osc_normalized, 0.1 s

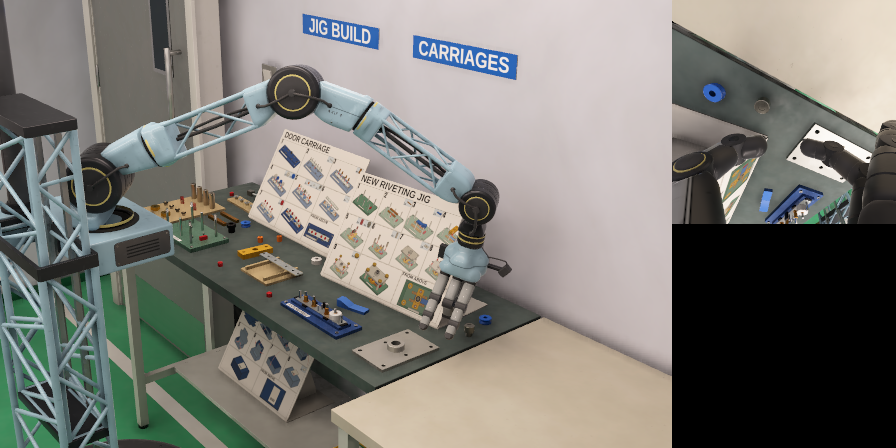R 625 -596 77, -6 14 -99, -92 -40 0, 39, tips 0 -32 157, 30 123 159, 0 30 160, -30 123 159. Base. Camera -753 -1840 1011, 59 72 -36, 77 -64 0

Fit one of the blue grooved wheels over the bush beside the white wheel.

[0.144, -0.006, -0.028, -0.008, 0.011, 0.139, 0.49, 0.000, 0.000, 0.000, 0.000, 0.000, 0.000, 0.000, 0.000, 0.000, 0.000, 0.000, 0.000, 0.000, 0.000, 0.000]
